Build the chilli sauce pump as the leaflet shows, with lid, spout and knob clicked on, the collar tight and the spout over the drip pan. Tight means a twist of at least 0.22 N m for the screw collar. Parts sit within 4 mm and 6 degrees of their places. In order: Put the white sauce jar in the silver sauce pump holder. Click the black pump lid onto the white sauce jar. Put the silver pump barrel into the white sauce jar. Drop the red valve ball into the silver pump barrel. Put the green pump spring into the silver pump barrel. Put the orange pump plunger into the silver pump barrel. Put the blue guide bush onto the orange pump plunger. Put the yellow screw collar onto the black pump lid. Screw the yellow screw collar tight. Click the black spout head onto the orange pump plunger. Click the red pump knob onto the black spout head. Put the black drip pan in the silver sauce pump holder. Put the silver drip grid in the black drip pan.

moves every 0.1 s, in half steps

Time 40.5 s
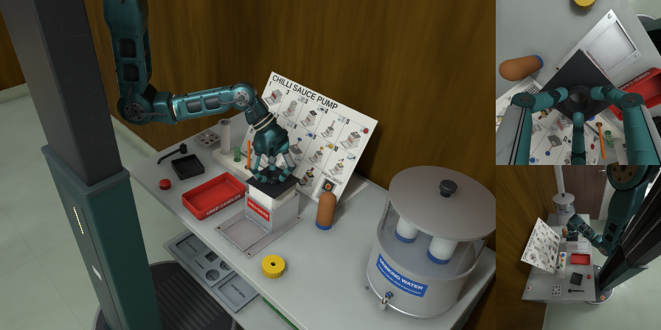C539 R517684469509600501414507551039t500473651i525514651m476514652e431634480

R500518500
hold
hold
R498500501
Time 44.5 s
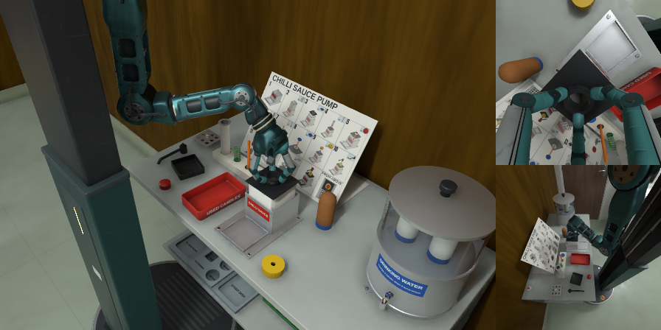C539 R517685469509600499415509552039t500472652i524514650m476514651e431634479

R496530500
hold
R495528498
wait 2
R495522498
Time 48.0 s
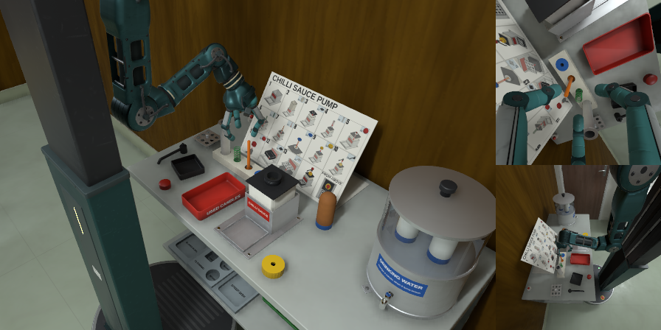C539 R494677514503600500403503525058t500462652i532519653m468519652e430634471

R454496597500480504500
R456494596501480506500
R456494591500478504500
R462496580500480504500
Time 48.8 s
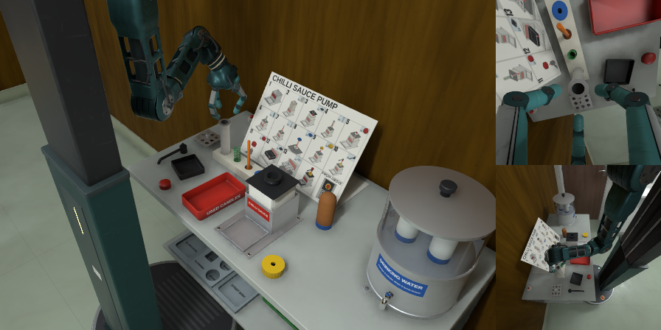C539 R481676540500600499400500504058t500462652i532519653m468519652e439634482

hold
hold
hold
R500520500t500502500i497498499m502499500
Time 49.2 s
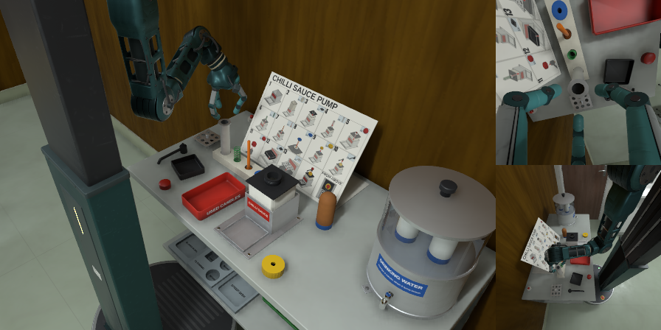C539 R481676540500600500400500504058t500462652i532519653m468519652e440634482

R500540500t500510498i486492496m512493497
R502552499t500502500i496498499m503498500
R503552501502500499500i503502501m498501501
R500546500i507504502
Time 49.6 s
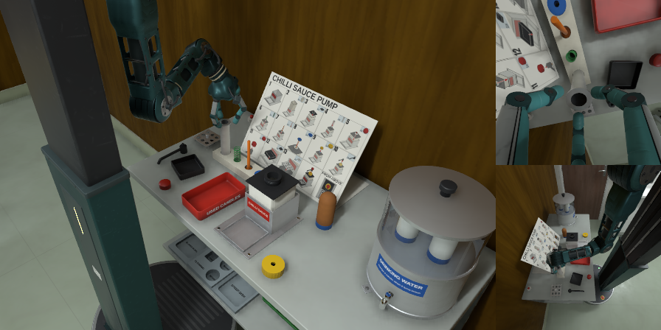C539 R481686540500600500400500504051t500465652i528516652m471517652e439634480

R500532500
R500516500
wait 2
R500500500
Rt500502500i498499500m502499500
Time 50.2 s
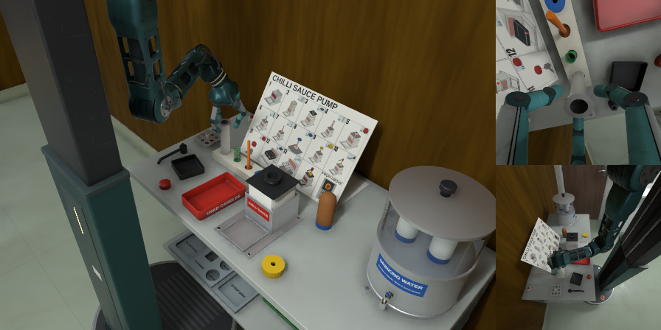C539 R481689540500600500400500504055t500465652i531518652m469518652e439634480

Rt500507500i493496500m507496500
Rt500511500i490494500m510494500
Rt500511500i490494500m510494500
Rt500501500i498499499m502499499
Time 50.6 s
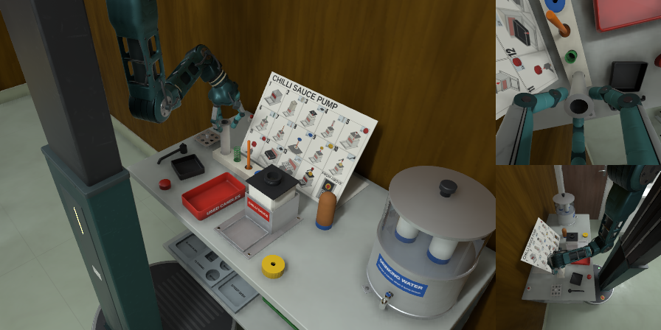C539 R481689540500600500400500504035t500475652i522513653m478513653e439634480

Rt500505498i492495497m508495497
Rt500504500i497498500m504498500
Rt500504499i495497499m505497499
Rt500507497i490494495m510494495
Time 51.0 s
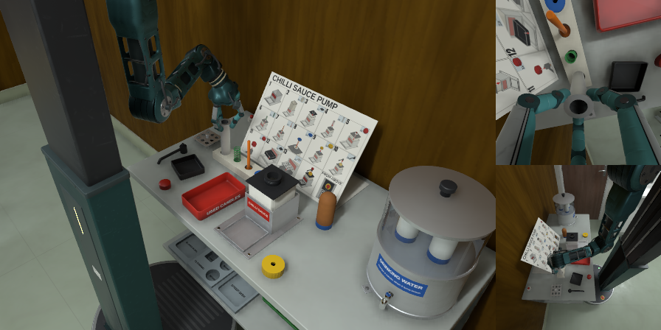C539 R481689540500600500400500504029t500477652i519511652m481511652e439634480

Rt500511495i484491492m515491492
R500498500
R500488500
R500474500i486492493
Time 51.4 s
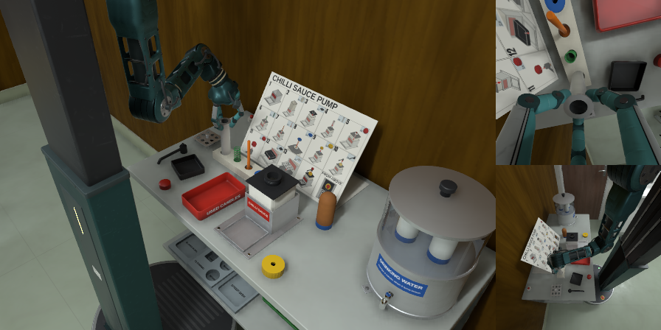C539 R481688540500600500400500504026t500478651i518511651m482511651e439634480

R502454499
R502438499
R504430494
R508430485
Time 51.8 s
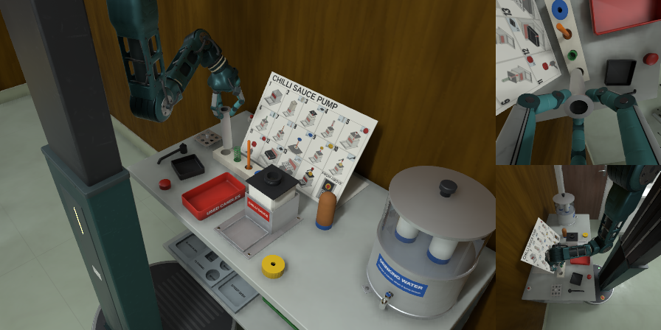C539 R482676539500600501400500504026t500479651i518511651m482511651e439634481

R514424470
R521416458
R529418443500504500500
R537428430500508500500
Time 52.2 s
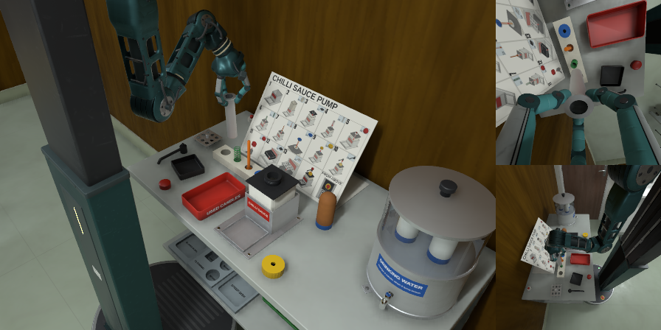C539 R486661531500600501400500505026t500479651i518511651m482511651e440634481

R541442421498514501500
R544450413497518499500
R546462410497522499500
R549472406497524499500
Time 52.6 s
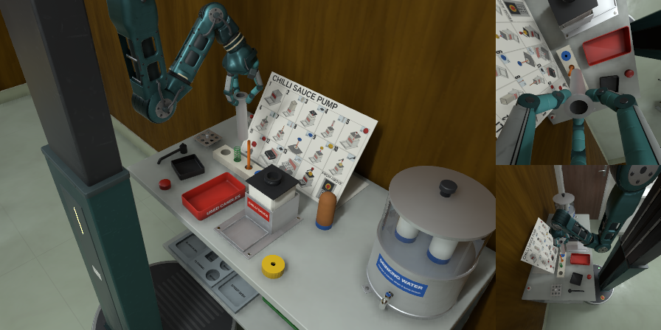C539 R495650514500600501402500517026t500479651i518511651m482511651e440634481

R550480403498526501500
R549486402500526500500
R552490402499526498500
R552494402497524499500
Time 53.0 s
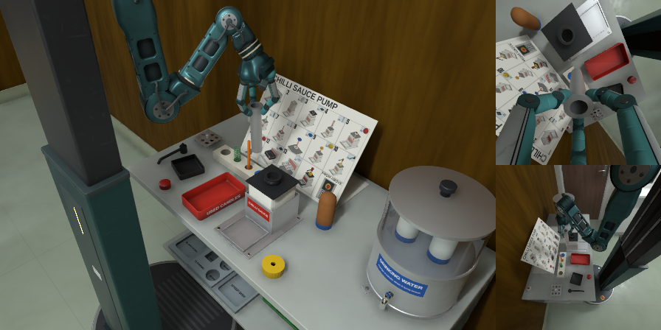C539 R505647494500600501406499535026t500479651i518511651m482511651e444634481

R552498402497522499500
R551500405499522498500
R543500416499522498500t500509496i485493492m515493492
R534500434498518501500
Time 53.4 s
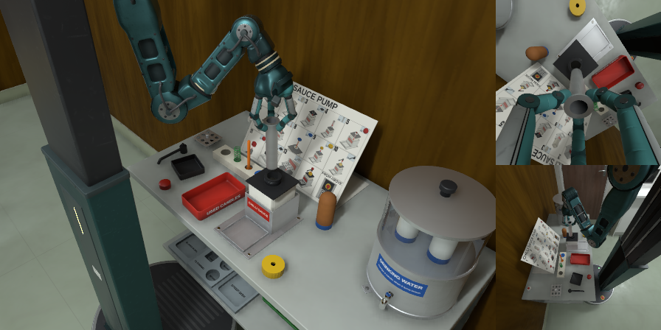C539 R515646473500600501414500551026t500479651i518511651m482511651e451633480

R520500463498512501500i485493492m515493492
R507500487i485493493m515493493
Ri485493493m515493493
Ri485493493m515493493
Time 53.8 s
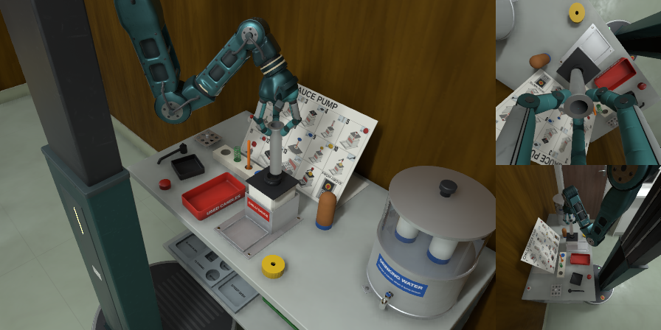C539 R517647469500600500416499554026t500479651i518511651m482511651e454633479

R499498503499500498500i485493492m515493492
R500498500i485493492m515493492
R501502497501500502500i485493492m515493492
R500508496504500504500i485493493m515493493
